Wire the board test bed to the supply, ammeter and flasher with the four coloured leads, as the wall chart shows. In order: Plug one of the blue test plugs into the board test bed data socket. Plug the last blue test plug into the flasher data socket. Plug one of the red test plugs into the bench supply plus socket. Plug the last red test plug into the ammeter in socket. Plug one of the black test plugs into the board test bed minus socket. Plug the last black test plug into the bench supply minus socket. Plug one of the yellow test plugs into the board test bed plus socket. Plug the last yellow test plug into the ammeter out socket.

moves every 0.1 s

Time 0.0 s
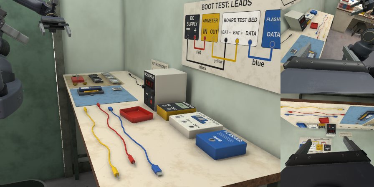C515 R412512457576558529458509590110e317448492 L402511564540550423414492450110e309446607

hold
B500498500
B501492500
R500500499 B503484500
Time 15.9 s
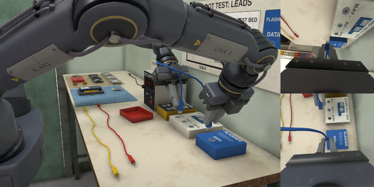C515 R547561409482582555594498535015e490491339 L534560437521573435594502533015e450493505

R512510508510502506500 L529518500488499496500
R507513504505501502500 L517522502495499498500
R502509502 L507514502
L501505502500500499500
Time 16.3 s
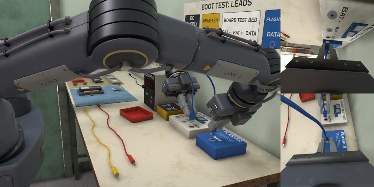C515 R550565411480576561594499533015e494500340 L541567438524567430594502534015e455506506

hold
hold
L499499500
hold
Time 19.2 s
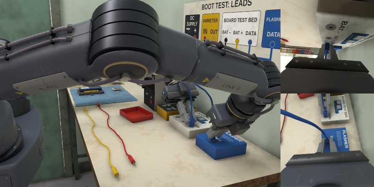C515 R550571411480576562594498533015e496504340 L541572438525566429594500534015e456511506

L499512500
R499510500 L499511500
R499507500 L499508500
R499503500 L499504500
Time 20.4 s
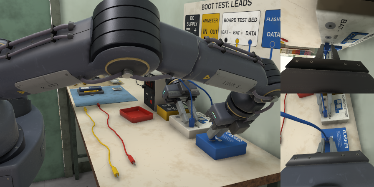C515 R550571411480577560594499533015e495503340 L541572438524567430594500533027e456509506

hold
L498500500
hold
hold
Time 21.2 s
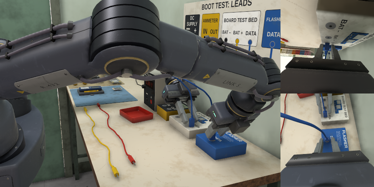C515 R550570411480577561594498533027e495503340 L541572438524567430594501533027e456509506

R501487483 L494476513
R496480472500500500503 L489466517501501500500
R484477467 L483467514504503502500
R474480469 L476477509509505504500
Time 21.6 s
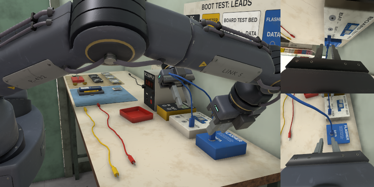C515 R547562399480577561594498533027e490497334 L536560444522570432595501531027e451501509

R470488479499500500500 L469492501513507506500
R469494488497499499500 L466502498516507507500
R468498493494498496500e480477488 L465505500517507507500
R467500494490497493500e479472494 L465505506518507507500
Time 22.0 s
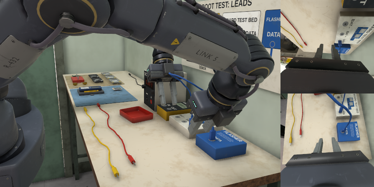C515 R534560394482581556594497535030e481487326 L522560445508586449597504522027e448488505

R467501495486496491500e478467502 L466505511518506507500
R467501495484496490503 L467504515518505506500
R467502496484496490500 L468503518517504506500
R467502498483495489500 L468502521518504506500
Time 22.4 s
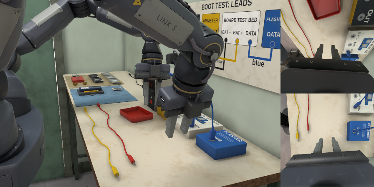C515 R520562392492593535591492542033e471472328 L508562451497596473598508517027e445478500

R467502499483495489500 L469502524518503505500
R469501499484495490500 L471502526517502505500
R469501499484495490500 L472501528517501505500
R470501501483495489500 L472501530517501504500
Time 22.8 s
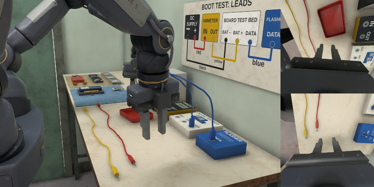C515 R508563392506599511586489550033e462460336 L497563462490599498598510516027e440470496

R471501502483496489500 L473500531517501503500e490488496
R472501503484496490500 L473500531517500503500
R473501504483495490500 L473500533517499503500
R475501504483495490503 L474500532516499503500
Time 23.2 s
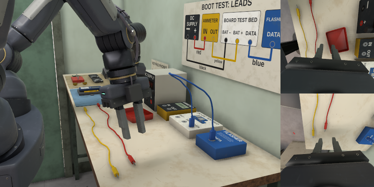C515 R496563393521597488580490559033e459455345 L486563476486597522598510519027e436465494

R477501506484496489500 L474500532515499502500
R481502507484496489500 L473501531515498502500
R485502509484496489500 L473501531515498502500
R489503511483496489500 L473501530515498501500
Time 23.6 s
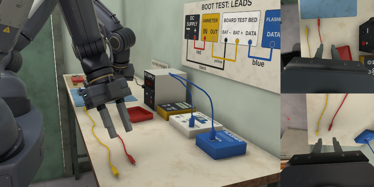C515 R489564397538587468575492566036e465456359 L475564489483589542597508523027e432461492

R493504511483496489500 L473501529514497501500
R498505511484495489500e522520552 L471503529514496501500
R502507511484495490500e518523551 L469506529514496500500
R506510508486496491500 L469509528513497500500
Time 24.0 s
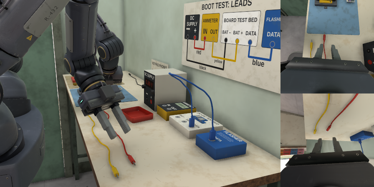C515 R489567402552571452569498572036e474463381 L463566502480579558596502529027e430459491

R507513504490497493503 L474514524510497500500
R506511500494499496500 L481513517506498500500
R503506500 L491507508503499500500
hold
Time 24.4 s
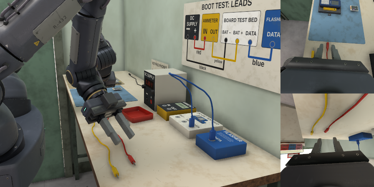C515 R491571402556564448568500573039e477469391 L457570508479574563595500532027e431461491

hold
hold
L499499499
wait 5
R500500498
hold
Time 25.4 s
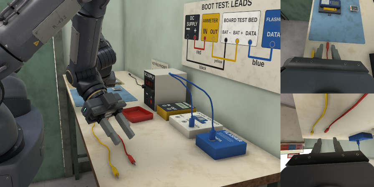C515 R491571402556564448568500573039e477469391 L457570508479574563595500532027e431461491

hold
hold
R505508495500499500500 L499509506
R510516490500498500500 L498519511
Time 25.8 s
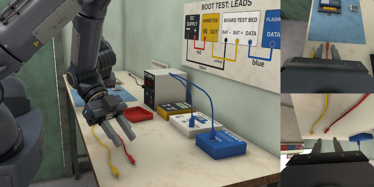C515 R493573401557564448567500574039e478470391 L457573510479574563595500532027e432461491

R510519490500498500500 L498521511500499500500
R506516493 L498518508500499500500
R503515496 L498516504
R502514498 L498514502
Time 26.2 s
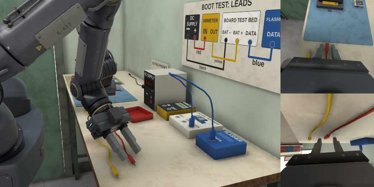C515 R496580398557564449566500575039e482475392 L456581513478574563595500533027e438466493

R501509499 L499509501
L499503500
hold
L499501500500500500473
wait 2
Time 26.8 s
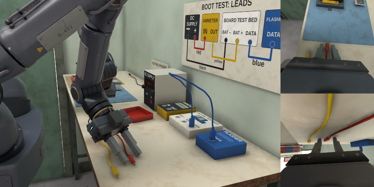C515 R496582398557564449566500575039e483477393 L456582513478574564595500533027e439468493

hold
hold
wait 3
R499500499500500500461
hold
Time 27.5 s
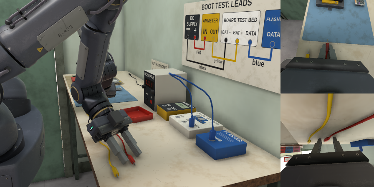C515 R496582398557564449566500575039e483477393 L456582513478574564595500533011e439468493

hold
hold
hold
hold
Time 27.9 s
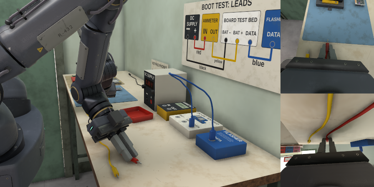C515 R496582398557564449566500575011e483477393 L456582513478574564595500533011e439468493

hold
hold
R501488509502500500500 L500484499499501500500
R503478520505499500500 L501469498499502499500
R504477528511499499500 L502464497499506498500
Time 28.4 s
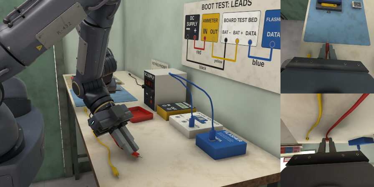C515 R497577402558566452566498575011e480473391 L457576513479575563595500531010e434463493

R504484529517499499500e494485481 L503469497499509498500
R504489528519499500500e497488478 L505475496499510498500
R504492526519499502500 L505480496499511498500
R503493526520500503500 L506481496499512497500
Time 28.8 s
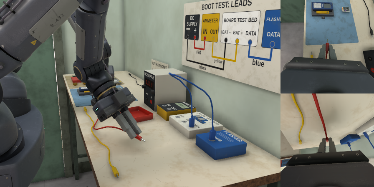C515 R499572414558576470565479573011e478467383 L459565511491576564598497517010e423456492

R503493527520501504500 L506481496499513497500
R503493527518502506500 L506481495500513498500
R504493529517502508500 L507481494500513498500
R504492532517503509500 L509481492499515498500
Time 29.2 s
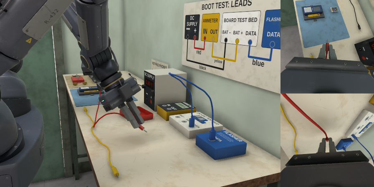C515 R500569426550586491570466563011e477465375 L462557509506577564600494498010e413451492

R504491534517504510500 L511482491499516498500
R505490537516505510500 L513484489500518498500
R506491538514506510500 L515488487500519498500
R507491538513507510500e513514502 L516494486500519498500
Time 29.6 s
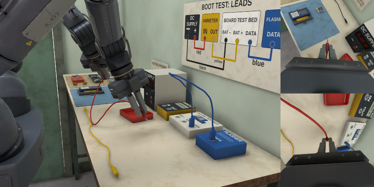C515 R503566441537592508579464550011e479467372 L467550505524577559596491473010e404448492

R509491538512507509500 L517500486500519499500
R510491537512507508500 L518506486501520499500
R510492536512506507500 L518510487501519499500
R511492534512506506500 L518513489501519499500
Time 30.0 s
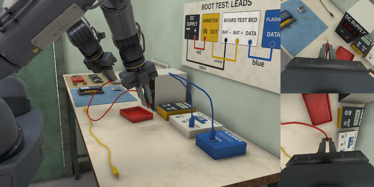C515 R507562457527594521588467535011e484473375 L475552499540576551584490447010e405449492

R512492532513507506500 L519515491502520500500
R513492531515507507500 L518518493502520500500
R514493529516506508500 L518519495502519500500e518511511
R514494526516505509500 L517519497503518500500
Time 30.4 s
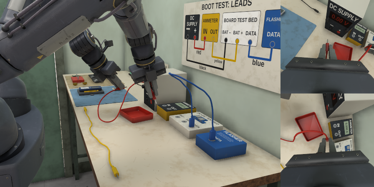C515 R513559470520591537593471520011e489479376 L483560496553575540566493425010e412452495

R512494523515504511500 L517517498503517500500
R511496520515504512500 L516516499503517501500
R511498517514503513500 L515516500503516501500
R512500516513502515500e518540494 L517518502503515501500
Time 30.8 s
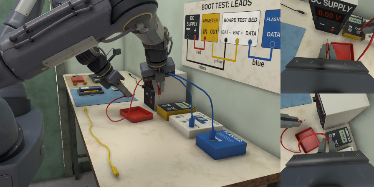C515 R519558479508583555598484510011e495490374 L490568496561574529546497411010e419457500

R513503514511501515500e517543498 L521518503503513501500
R511511510507501510500e512535502 L525515506502509501500
R508515506503500505500 L525511508501505500500
R503510503 L515505506
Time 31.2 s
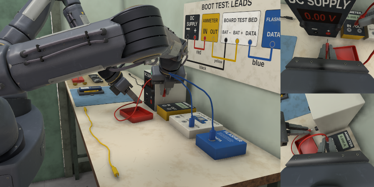C515 R524562484496577564600499508011e500504374 L500574499563574522533500406010e427464503

L505501502
hold
R499499499
hold
hold
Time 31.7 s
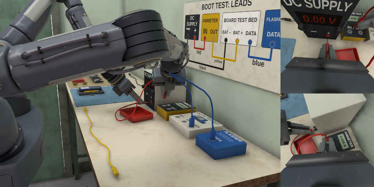C515 R524563484495577564600499508011e500505374 L502575499563574522533500406010e427465504

R500504500 L504499500
R500508501 L508499501
R500509500 L508499502
R499506500 L506499502
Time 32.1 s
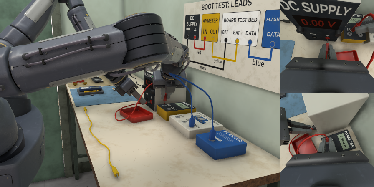C515 R524566485495577564600499508011e501506375 L505575500563574522533500406010e429465503

R498505499 L504499502
R498504499 L504499501
R499503499
hold
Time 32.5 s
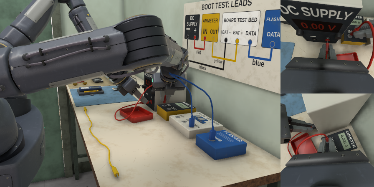C515 R524567485495577564600499508011e501507375 L506575501563574522533500406010e429465503

hold
R500505500 L505499501
R500509500 L509499502
R500512500 L512499503
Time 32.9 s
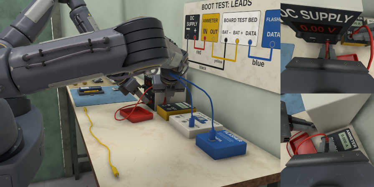C515 R524569485495577564600499508011e501508375 L508575501563575522533500406010e430466502

R500512500 L512499503
R500514500 L513499504
R499515500499500500500 L514500504
R499512499
